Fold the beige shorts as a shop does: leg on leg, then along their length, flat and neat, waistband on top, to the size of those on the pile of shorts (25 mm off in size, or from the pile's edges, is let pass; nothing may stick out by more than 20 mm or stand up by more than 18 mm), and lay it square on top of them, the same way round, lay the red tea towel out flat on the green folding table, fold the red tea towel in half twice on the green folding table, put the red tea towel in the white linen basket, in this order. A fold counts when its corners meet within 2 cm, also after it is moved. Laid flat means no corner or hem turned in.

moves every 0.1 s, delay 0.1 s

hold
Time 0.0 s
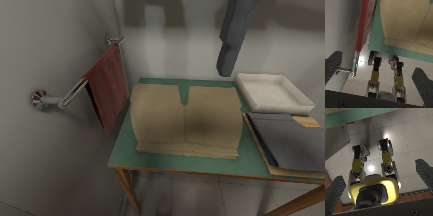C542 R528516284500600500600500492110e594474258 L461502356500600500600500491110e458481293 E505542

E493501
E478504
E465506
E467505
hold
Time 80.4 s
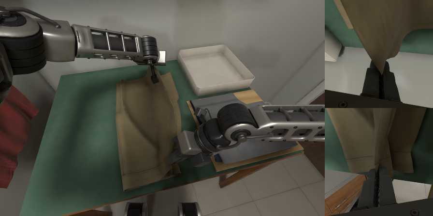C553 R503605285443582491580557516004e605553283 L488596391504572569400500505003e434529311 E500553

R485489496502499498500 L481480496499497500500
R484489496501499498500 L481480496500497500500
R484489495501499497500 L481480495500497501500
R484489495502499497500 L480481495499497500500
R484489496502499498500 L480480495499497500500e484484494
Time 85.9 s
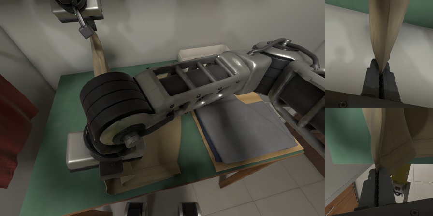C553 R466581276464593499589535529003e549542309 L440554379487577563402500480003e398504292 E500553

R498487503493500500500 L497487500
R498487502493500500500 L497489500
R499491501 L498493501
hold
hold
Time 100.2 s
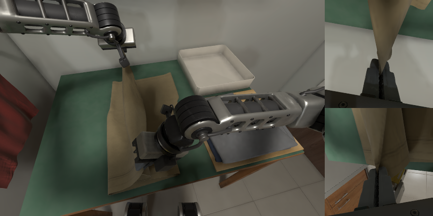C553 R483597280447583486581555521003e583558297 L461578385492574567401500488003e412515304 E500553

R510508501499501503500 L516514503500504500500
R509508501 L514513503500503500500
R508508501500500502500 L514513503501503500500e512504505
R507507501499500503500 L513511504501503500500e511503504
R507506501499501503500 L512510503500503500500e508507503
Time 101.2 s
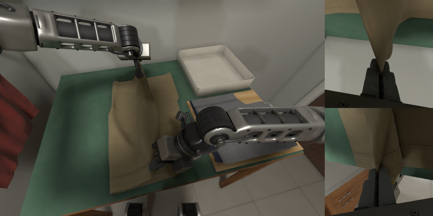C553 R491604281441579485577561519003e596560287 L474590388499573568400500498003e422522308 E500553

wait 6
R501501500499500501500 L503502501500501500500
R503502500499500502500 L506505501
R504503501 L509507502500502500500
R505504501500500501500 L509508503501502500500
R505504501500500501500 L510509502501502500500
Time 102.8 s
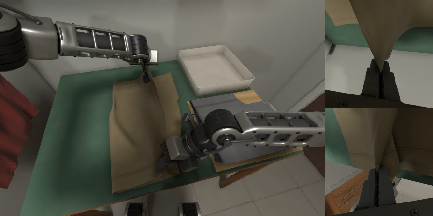C553 R495608282437576485574565518003e601560283 L482597390503573569400500504003e429528310 E500553

R507507501499500502500 L514512503500503500500
R507506501499500502500 L515513504500503499500
R507506501499500502500 L515513504501503499500
R506506502500500503500 L514513503501503500500
R506506501500500503500 L514513503501503500500
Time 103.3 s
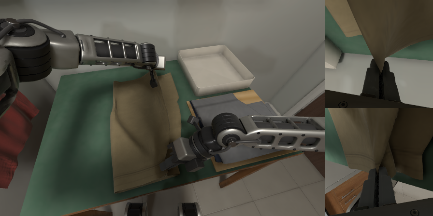C553 R498611282434574484572568517003e605559279 L490604392507572569400501510003e437534311 E500553

R506506501499500503500 L515513503
R506507501499500503500 L513513503501502500500
R506506501 L513512503500503500500
R505505501499500502500 L512511503
R504505501499500502500 L511511503501502500500
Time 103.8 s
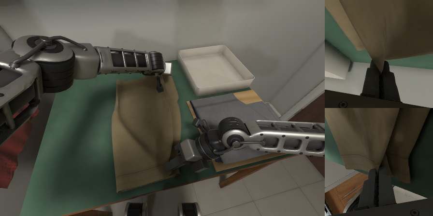C553 R502614283431570483568571517003e608559275 L497611393510571569401500514003e445541310 E500553

R505506501499500502500 L510510502
R504505500500500502500 L509509502501502500500
R503504500500500502500 L509507502
R503503500 L507506502
L504504501
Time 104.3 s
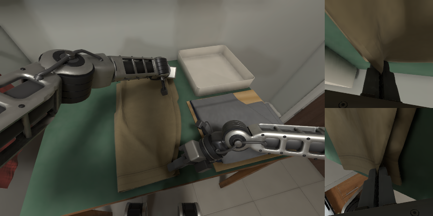C552 R504617284428567483565574516003e609559273 L503616395512571570401500517003e453546308 E500553

L501502500500501500500
hold
hold
hold
R500499500500500501512 L500500500500500500519
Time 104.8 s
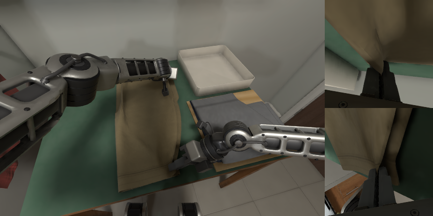C552 R504617284428567482565574516003e610559272 L504617395513571570402500518003e454547307 E500553

R500498500500500501519 L500499500500500500540
R503495501 L501498500500500500526
R508491502500500500506 L502497500500500500512
R512488503 L502493499
R514486504500500499505 L501488497
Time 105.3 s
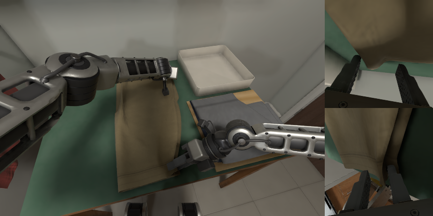C553 R506615284428567482565574516028e611557271 L504617395513571570402500518055e454547307 E500553

R516484505501499494500 L498481495e487481507
R516484506502499489500 L497475493
R514484508503500486500 L494470491
R512485508504500485500 L492468489
R509486507504500485500 L491470489
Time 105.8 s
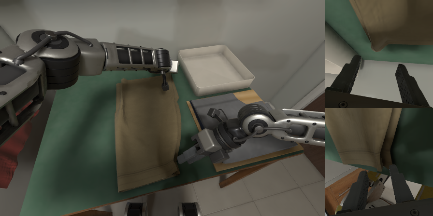C553 R514607287438577484574564518033e615550271 L503605392513571570402500518055e446537311 E500553

R507488507504500487500 L493475491
R504493505502500492500 L496486495
hold
L500500500
hold
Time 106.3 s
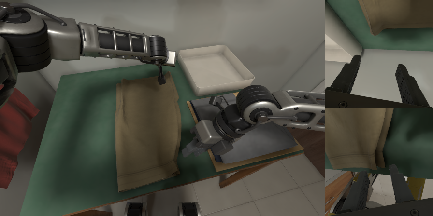C552 R517602290453588488585548521033e612546277 L500595388513571570402500518055e438529311 E500553

hold
hold
hold
R499501499
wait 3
R502498501499503498500 L499497494499502500500
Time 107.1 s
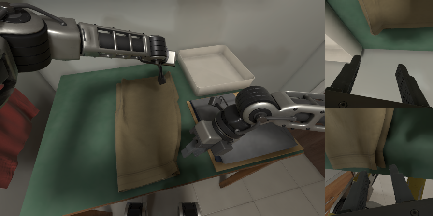C552 R517602289453587488585549521033e612547277 L500595388513571570402500518055e438529311 E500553

R504497502498506497500 L498493488498504501497
R505497503498507496500 L497490485497506501500
R506497504498508496500 L497490483496507501500e486483498
R505496504497509495500 L497490482496508502500e485484497
R506496504496510494503e500494504 L497489481497508502500e486486496
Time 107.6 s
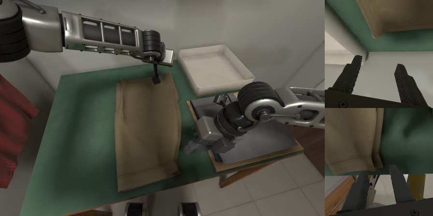C553 R520600291457590490590544509033e612545277 L499590381518574565404499527052e432523311 E500553

R506496504496511494500e499492505 L496488479496508502500
R507496505497511494500 L496488478495509502496
R507496505496512494500 L496489477495510502500
R507495505496513493500 L496489477495510502500
R507495506496513493500 L495490477495511502500
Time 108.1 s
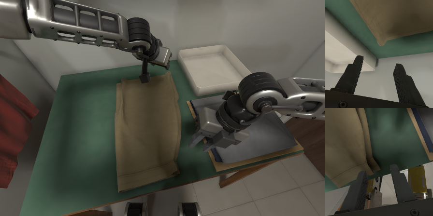C552 R523598293466594492593533486036e612542279 L497584369525580555410499543048e423516308 E500553

R507495507496513493500 L495491476495511503497
R508495507495514492500 L495492476495511503500
R507494507495514492503 L495495477494512502500
R507495507495515492500 L495497478495513502500
R507495508495515492500 L494499478496513503500
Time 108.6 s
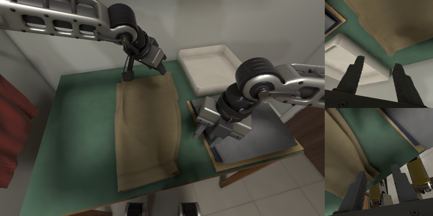C552 R527595297477597491590517460039e610540283 L494580356532585541422500562045e415511304 E500553

R506495507495515492500 L494501478497513504500e490495494
R506494508495515492500 L494501479498513504497
R505494508495516495500 L493501480498513504500
R503495508496516498500 L493501480498513504500
R503495509497516501500 L494501480498513504500
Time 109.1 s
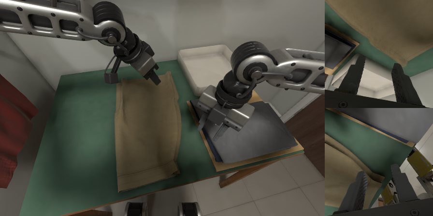C553 R530592301486598487575502434039e607538286 L490580344534589529439498579042e409509301 E500553

R502494509498517503500 L494501481498513504500
R501495510498517505500 L493502482498513504500
R500495511498516505500 L494502483498513504500
R500495510498516504500 L494502483498512503500
R500495511498516504500 L494502484498512503500
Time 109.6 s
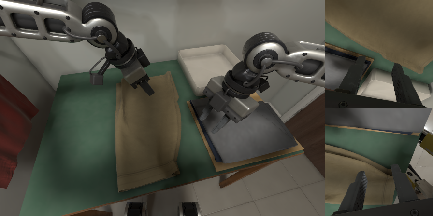C552 R531589307475596488551503414039e610538283 L487580334533593517461497592042e404509299 E500553

R500496511498515504500 L494503486498511503500
R500496510498514505500 L495503487498511503500
R500496510498513504500 L495503488499511503500
R500496511499513504500 L495503489499510503497
R499497510499512503500e503496497 L495504490498509503500
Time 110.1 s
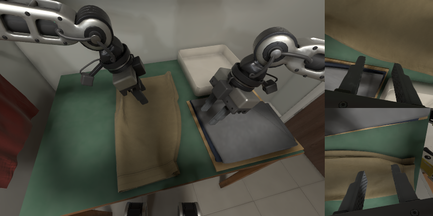C552 R531586312465594493525502403039e612538280 L484582327531595508481498598042e402511298 E500553

R499497509499511503500 L495504491498508503500
R499497509499511503500 L495504492499508502500
R500498508498510503500 L496503493499508502500
R499498507499509503500 L496503494499507502500
R499498506499507502500 L497503495499505502500
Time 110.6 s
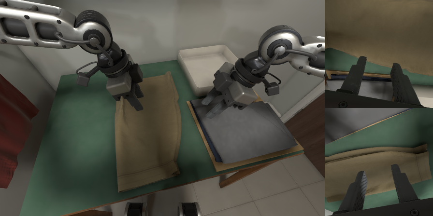C552 R531585317459591498505500400039e613537279 L481584323527596501497500600039e401512297 E500553

R500499504499504501500 L498502497500503501500
R500499502 Le502496500
hold
hold
B499500500
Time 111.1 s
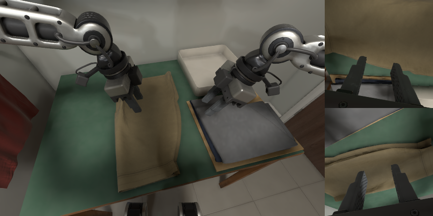C552 R531585319458591500499499400039e614537278 L481585322526597500501500600039e401511297 E500553

B493500500
B480500500
B466500500
R500499497501500500500 B454500500
L500499498500500500500 B445500499
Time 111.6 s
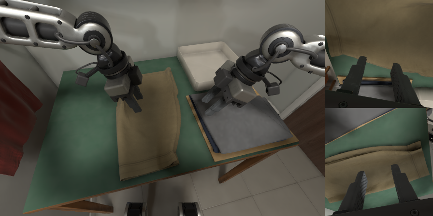C553 R531585319458591500500499400039e614537281 L481585322526597500501500600039e401511300 E500553

B440500499
B440500500
B443500500
B450500500
B459500500
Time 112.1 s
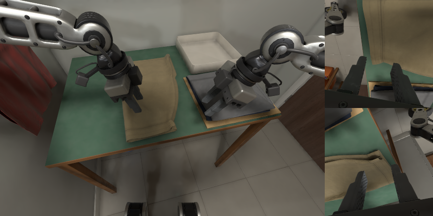C552 R531585318458591500500500400039e614537281 L481585321526597500501500600039e401511300 E500553

B472500500
B486500499
B497500497
L500501502 B501500492
B502500485
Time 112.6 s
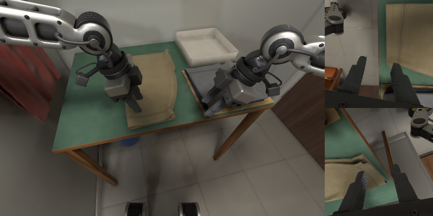C553 R531585318458591500500500400039e614537278 L481585321526597500501500600039e401511297 E500553

B501500477
B501500469
L501500500 B501500462
B501500455
B501500448
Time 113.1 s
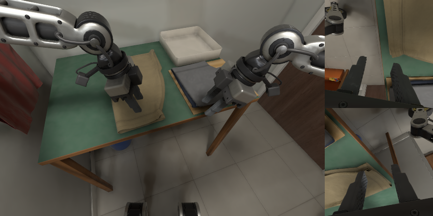C553 R531585318458591500500500400039e613537280 L481585321526597500501500600039e400511296 E500553

B502500442
R501500500 B502500437
B503500433
L501500500 B503500429
B503499425
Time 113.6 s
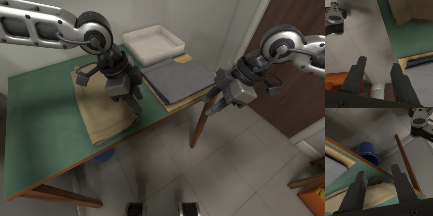C552 R531585318458591500500500400039e612537281 L481585322526597500501500600039e400511295 E500553

B503499421
B503500419
B503500418
B503500417
B503500417
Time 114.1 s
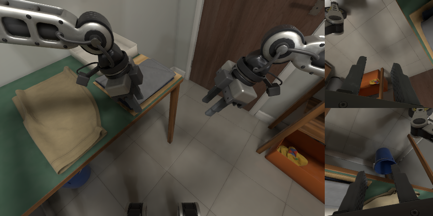C553 R531585318458591500500500400039e612537281 L481585322526597500501500600039e400511294 E500553

B503500418
B503500419
B503500421
B503499424
B503499428
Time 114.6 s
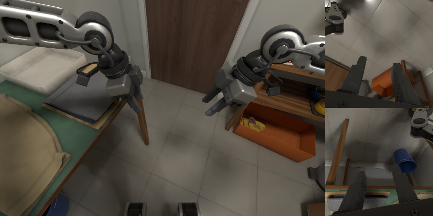C553 R531585318458591500500500400039e612537281 L481585322526597500501500600039e400511295 E500553

B503500433
B502500438
L499500500 B502500443
B502500448
B502500455
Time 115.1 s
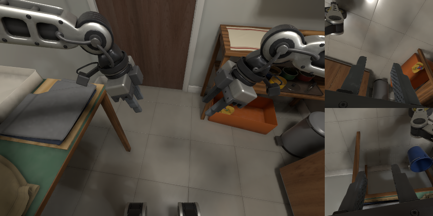C552 R531585318458591500500500400039e613537280 L481585322526597500501500600039e400511296 E500553

B501500462
B501500469
R499500500 L499500500 B501500477
L499500500 B501500485
B500500492
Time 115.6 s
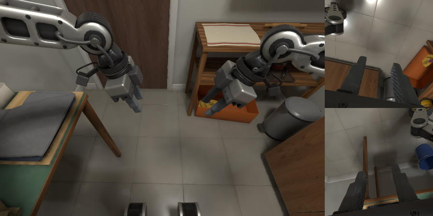C553 R531585318458591500500500400039e613537279 L481585322526597500501500600039e401511297 E500553

B504500498
B515500500
B530500500
B544500500
B553500500
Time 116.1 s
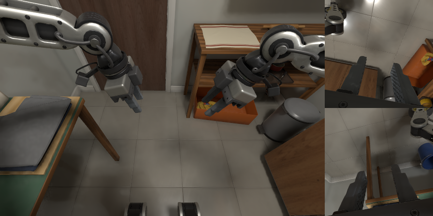C552 R531585319458591500500500400039e614537276 L481584322526597500501500600039e401511295 E500553

B558500500
B559500500
B555500500
B547500500
B535500500
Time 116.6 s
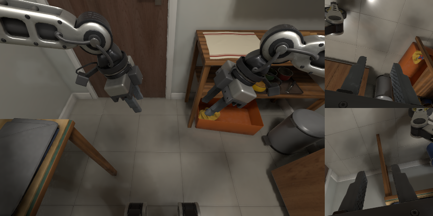C553 R531585318458591500500500400039e614537275 L481585321526597499501500600039e401511294 E500553

B521500500
hold
B500500504
B499500511
B500500518
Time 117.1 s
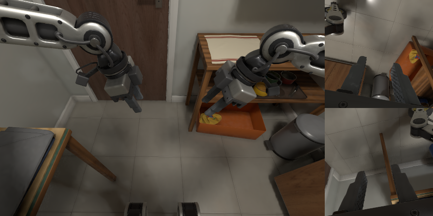C552 R530585319458591500500500400039e614537278 L481584322526597500501500600039e402511298 E500553

B501500524
R499500500 L499500500 B502500531
B503500537
L499500500 B503500543
B503500549
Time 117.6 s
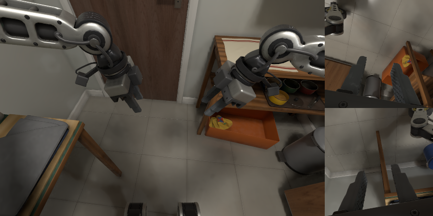C553 R530585319458591500500500400039e614537276 L480585322526597500501500600039e403511299 E500553

B503500554
B503500559
R499500500 B503500564
L499500500 B503500568
B503501572
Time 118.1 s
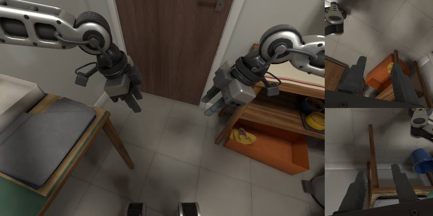C553 R530585319458591500500500400039e615537275 L480585321526597500501500600039e403511299 E500553

B504501575
B504500578
B504500581
B504500582
B504500583
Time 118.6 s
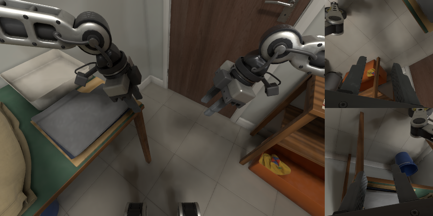C552 R530585319458591500500500400039e615537275 L480584321526597500501500600039e403511300 E500553

B504500584
B504501585
B504501584
B504500583
B504500581
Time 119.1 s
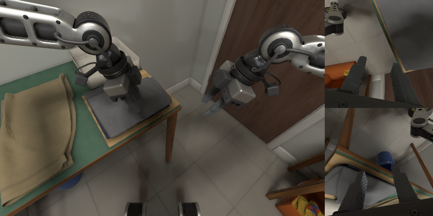C553 R530585319458591500500500400039e615537275 L480585321526596500501500600039e403511300 E500553

B504500579
B504500577
B504500574
B504501570
B503501566
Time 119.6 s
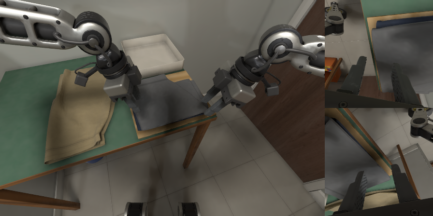C553 R530585319458591500500500400039e615537275 L480585321526596500501500600039e403511299 E500553

B503500562
B503500558
B502500552
B502500546
B502500540
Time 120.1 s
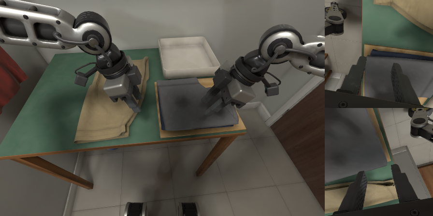C553 R530585318458591500500500400039e614537276 L480585321526596500501500600039e402511299 E500553

R501500500 L501500500 B502500535
B501500528
B501500521
B501500515
R501500500 L501500500 B501500509
